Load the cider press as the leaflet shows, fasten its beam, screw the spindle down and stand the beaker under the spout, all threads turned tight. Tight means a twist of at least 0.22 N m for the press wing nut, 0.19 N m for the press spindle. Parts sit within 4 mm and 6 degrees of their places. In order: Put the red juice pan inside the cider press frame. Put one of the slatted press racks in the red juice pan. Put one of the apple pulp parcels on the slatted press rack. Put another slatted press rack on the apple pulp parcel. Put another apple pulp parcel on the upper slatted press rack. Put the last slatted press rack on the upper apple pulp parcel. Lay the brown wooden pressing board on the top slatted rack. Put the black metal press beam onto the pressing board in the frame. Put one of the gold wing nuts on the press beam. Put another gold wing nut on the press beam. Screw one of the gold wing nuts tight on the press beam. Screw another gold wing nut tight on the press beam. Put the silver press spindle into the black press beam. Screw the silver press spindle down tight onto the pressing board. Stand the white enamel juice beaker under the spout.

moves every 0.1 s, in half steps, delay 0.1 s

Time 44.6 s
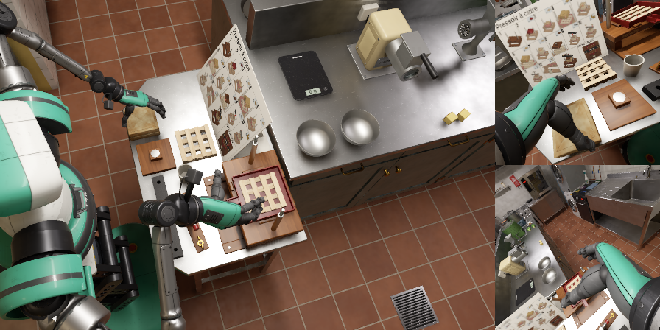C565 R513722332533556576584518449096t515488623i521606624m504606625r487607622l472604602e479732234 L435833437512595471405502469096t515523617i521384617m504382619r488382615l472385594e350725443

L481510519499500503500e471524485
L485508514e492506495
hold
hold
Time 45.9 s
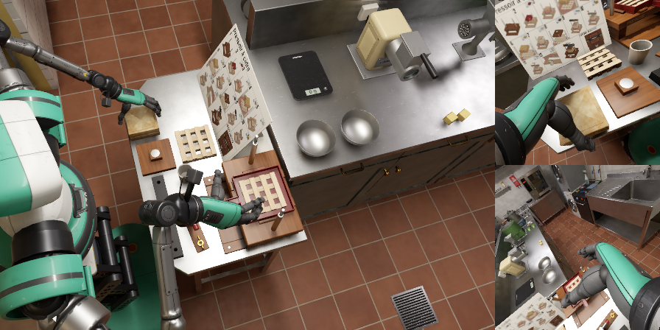C565 R513722332533556576584518449096t515488623i521606624m504606625r487607622l472604602e479732234 L430839442509595471405500470096t515523617i521384617m504382619r488382615l472385594e345734441

L500520500
L498514501
hold
hold
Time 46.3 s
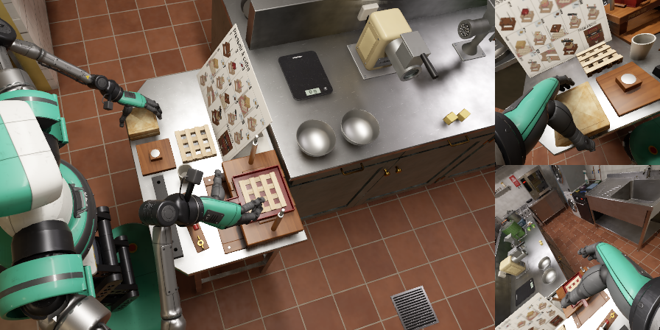C565 R513722332533556576584518449096t515488623i521606624m504606625r487607622l472604602e479732234 L431844443509595471404500470096t515523617i521384617m504382619r488382615l472385594e347737442

L500500500
Lt500495503i500503503m500506504r500504503l500505504
hold
Li500505503m500506503r500505503l500505504
Li500508504m500507503r500505503l500504503
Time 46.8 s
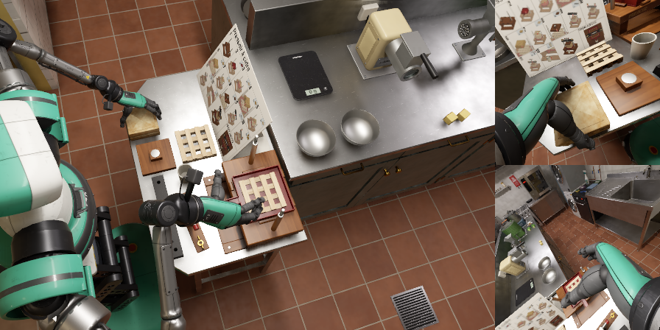C565 R513722332533556576584518449096t515488623i521606624m504606625r487607622l472604602e479732234 L431844443509595471405500470096t515520619i521385619m504386622r488385617l472389597e347737442

Li500507504m500506503r500505503l500504503
Lt500498501m500505502r500505503l500507504
Lt500495503i500500499m500500499r499505502l500506504
Li500499499m500499499r499506501l500502501
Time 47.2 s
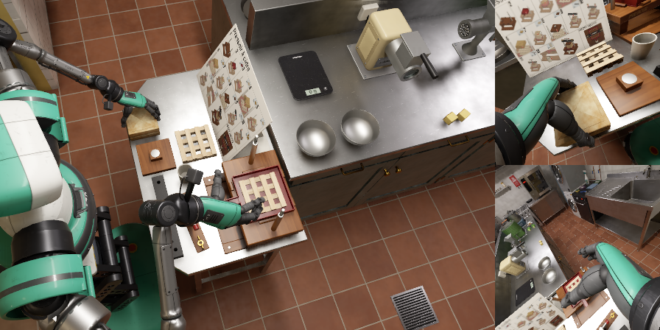C565 R513722332533556576584518449096t515488623i521606624m504606625r487607622l472604602e479732234 L431844443509595471405500470096t515518620i521391623m504391625r488391620l472394601e347737442

Lt500495502r500501500l500498499
Lt500493502i500503502m500502501l500501500
Lt500481504i500510503m500506501l500502501
Lt501469505i499517505m500510502r500504501l500502501
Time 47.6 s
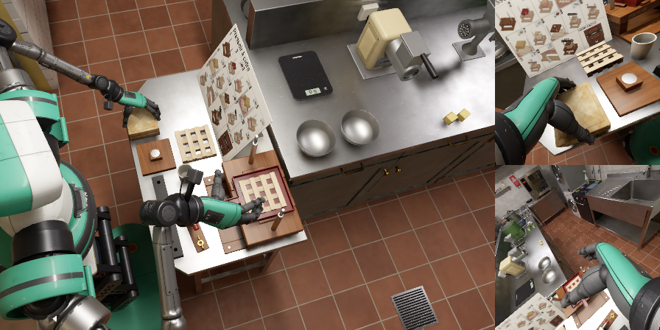C565 R513722332533556576584518449096t515488623i521606624m504606625r487607622l472604602e479732234 L431844443509595471404500470096t515514622i521390622m504391624r488391621l472394601e347737442

Lt501466504i499518504m500511501r500505501l500499500
L499500498l500501500
L499498498
L500496500
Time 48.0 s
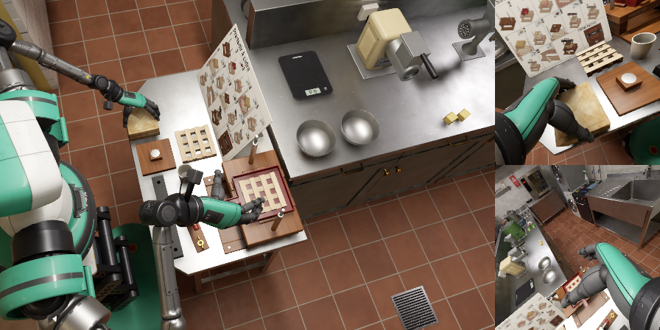C565 R513722332533556576584518449096t515488623i521606624m504606625r487607622l472604602e479732234 L431844443509595471404500470096t515512623i521392623m504392624r487392620l472394601e347737442

L500490500t500468503
L502480499
L502474499
L500474500
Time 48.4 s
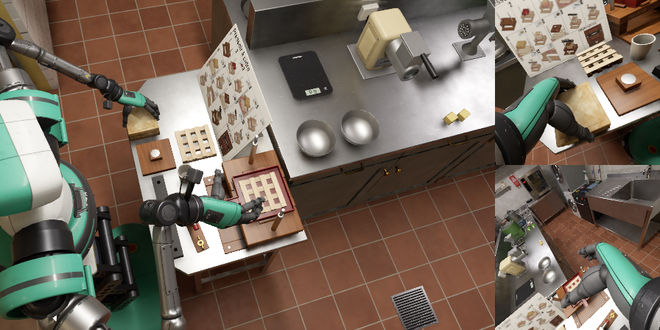C565 R513722332533556576584518449096t515488623i521606624m504606625r487607622l472604602e479732234 L430842443509595471405500470096t516512623i521392623m504392624r487392620l472395601e346736442

L498478501
hold
Lt498468503i500517504
hold
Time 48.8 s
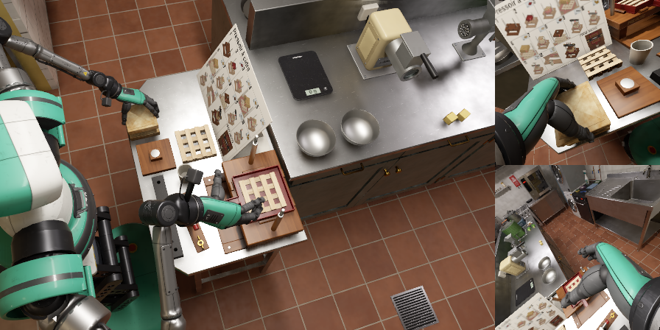C565 R513722332533556576584518449096t515488623i521606624m504606625r487607622l472604602e479732234 L430839443509595471405500470096t516512623i521392623m504392624r487392620l472395601e345732441

hold
hold
Re502500499 Le512490507
hold
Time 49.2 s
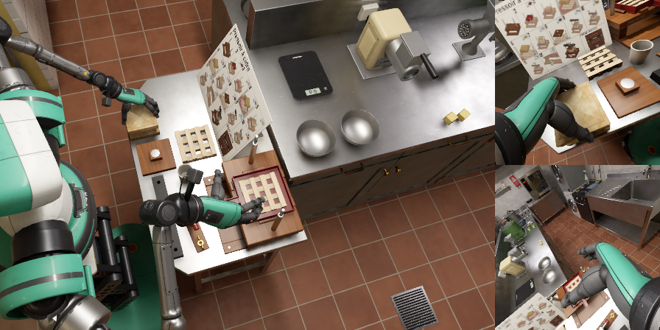C565 R513722332533556576584518449096t515488623i521606624m504606625r487607622l472604602e479732234 L431839443509595471405500470096t515512623i521392623m504392624r487392620l472395601e345733441

Re502500499 L500498500e514486507
Le513492506
hold
Le509490503
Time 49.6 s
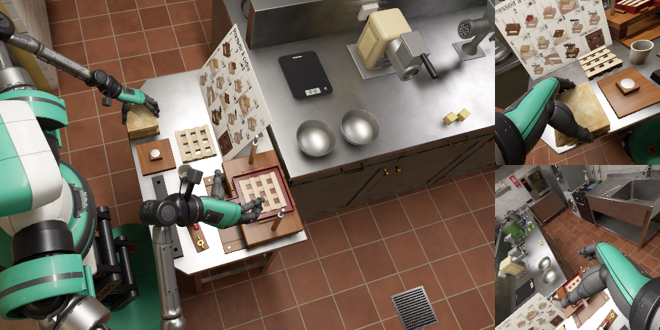C565 R513723332533556576584518449096t515488623i521606624m504606625r487607622l472604602e479732234 L431839443509595471405500470096t515512623i521392623m504392624r487392620l472395601e348730443

hold
L505496497i500516504
L520492490
L535488480
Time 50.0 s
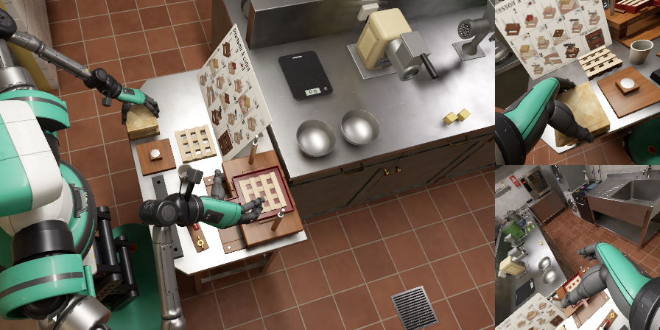C565 R513722332533556576584518449096t515488623i521606624m504606625r487607622l472604602e479732234 L431839443509595471405500470096t515512623i521392623m504392624r487392620l472395601e349729443

L551486469503502501500
L564484459
L572482449e554498520
L577478445
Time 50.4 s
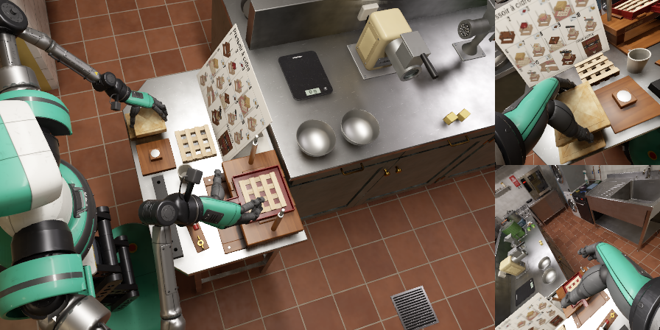C565 R513722332534556576584518449096t515488623i521606624m504606625r487607622l472604602e479732234 L440836437508596472404500471096t514512623i521392623m504392624r487392620l472395601e358726447

L582474439
L581474430i500515504l499502501
L582470428
L582466428
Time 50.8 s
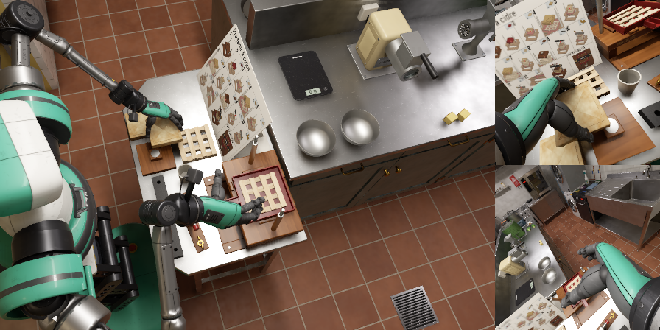C565 R513722332534556576584518449096t515488623i521606624m504606625r487607622l472604602e479732234 L456833425508596472404499471096t514512623i521392623m504392624r487392620l472395601e366732450

L579466427
L578466425
L577468424
L577468424499500498500
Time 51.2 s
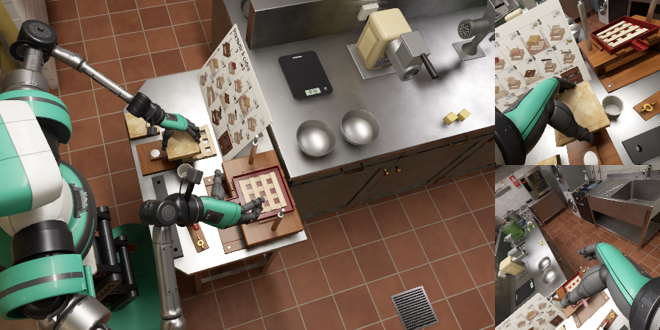C565 R513722332533556576584518449096t515488623i521606624m504606625r487607622l472604602e479732234 L472827410508596472404499471096t515512623i521392623m504392624r487392620l471395601e371750449

L578470425
L579470427e582576465
L582474428
L584478431
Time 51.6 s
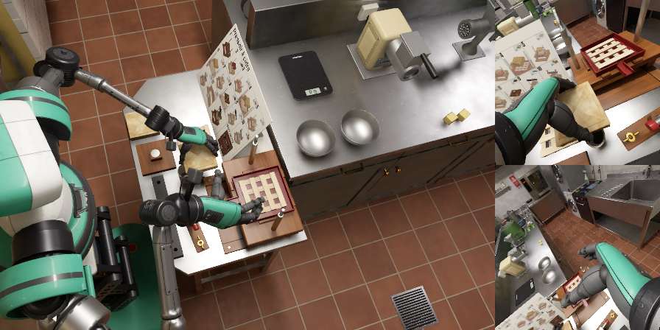C565 R513722332534556576584518449096t515488623i521606624m504606625r487607622l472604602e479732234 L488821395508595471404499471096t515512623i521392623m504392624r487392620l471395601e385769443

L588482433500500500500
L591484438
L594490443
L596496449t498469504r501505502l500502502
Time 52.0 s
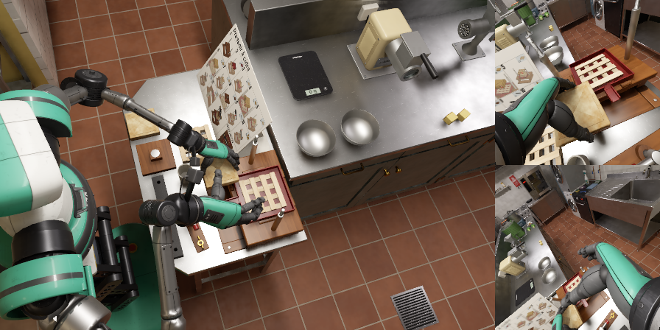C565 R513722332534556576584518449096t515488623i521606624m504606625r487607622l472604602e479732234 L506818382507596471404499471096t515512623i521392623m504392624r487392620l471395601e405779432

L598502456
L596508461
L589512468499500498500i500514504r501507502
L580514476l500503502e563484450
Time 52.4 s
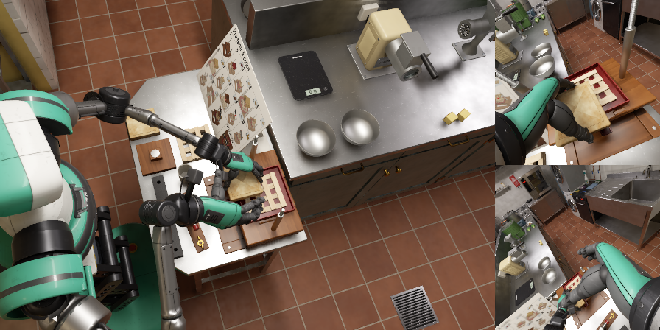C565 R514722332534556576584518449096t515488623i521606624m504606625r487607622l472604602e479732234 L525819372507596472404499472096t514512623i521392623m504392624r487392621l471395602e423781419

L562514486501500497500e548482459
L545512492e533488469
L525508498t500469504l500504502
L513504501
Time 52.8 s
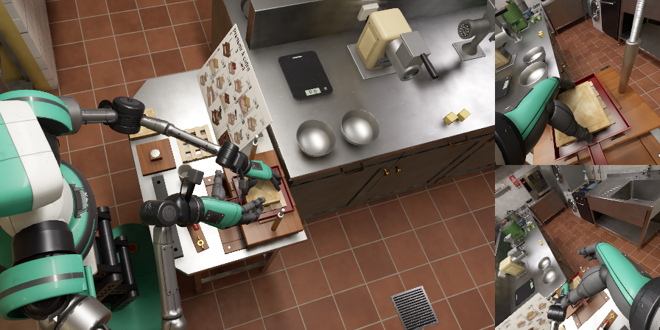C565 R514722332533556576584518449096t515488623i521606624m504606625r487607622l472604602e479732234 L539822368507596472404499472096t514512623i521392623m504392624r487392621l471396602e433778410

hold
Ll500501501
hold
hold
L499502503t498468503l501503501
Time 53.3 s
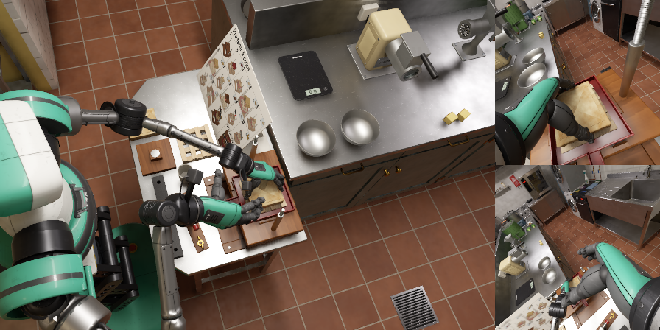C565 R514722332533556576584518449096t515488623i521606624m504606625r487607622l472604602e479732234 L541823368508596472404500472096t515512623i521393623m504392624r487392621l471396602e434778408

L502504503503498501500
L502508503504498502500
L501510502l500501500
L500510500503500501500
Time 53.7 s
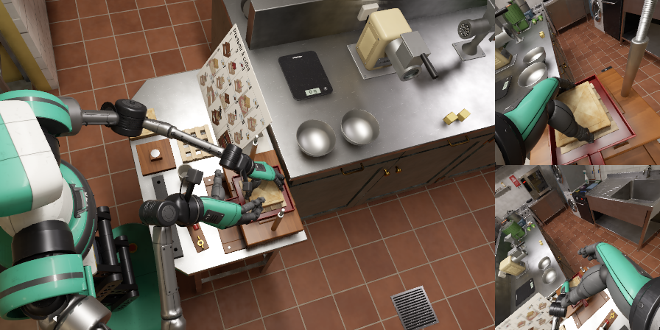C565 R513722332533556576584518449096t515488623i521606624m504606625r487607622l472604602e479732234 L541824368508596473404499471096t515512623i521392623m504392624r487392621l472396602e435778408

L500508500t498477504i500510503m501507501r500505501l500500501
L500504500t499492502i500503501m500502500r500502501
Lt500501500i500499500m500499500r500499500l501500500
Lt500501500i500499499m500499499r500499499l500500499
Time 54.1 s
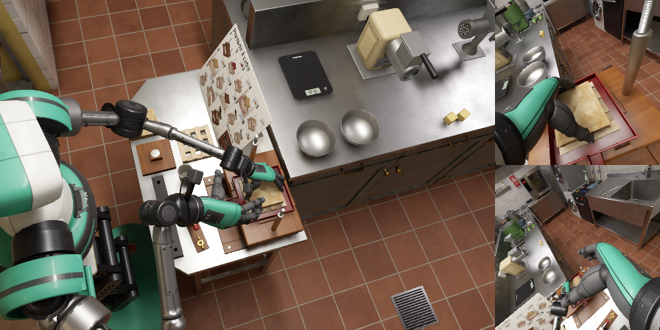C565 R513722332533556576584518449096t515488623i521606624m504606625r487607622l472604602e479732234 L541826368508596474404500471096t515513622i521392623m504392624r487392621l472395602e435778407

Lt500501500i500498499m500498499r500498499
Lt500501499i500496497m500498498r500498498l500497498
Lt500504498i500495496m500494496r500494497l500494496
Lt500510494i500490492m500493495r500494496l500493495
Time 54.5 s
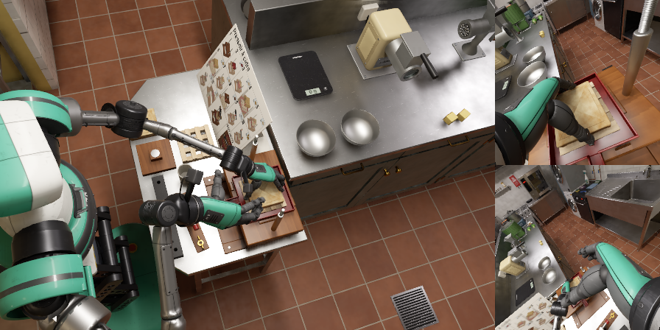C565 R513722332533556576584518449096t515488623i521606624m504606625r487607622l472604602e479732234 L541826368508596474404500471096t515516622i521391623m504390623r487390620l472395601e435778407

Lt500506496i500492494m500495498r500496498l500495496
Lt500502498i500497498m500500501r500499499l500497498
Lt502498501i500502502l500500501
Li500505503
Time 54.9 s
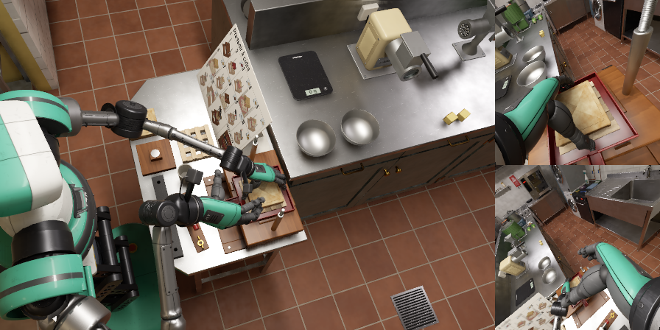C565 R513722332533556576584518449096t515488623i521606624m504606625r487607622l472604602e479732234 L541826368507596474404499471096t515522618i521382616m504384620r487385617l472388596e435778407

Lt500499500i500503502l500501501
hold
hold
Lt499500500
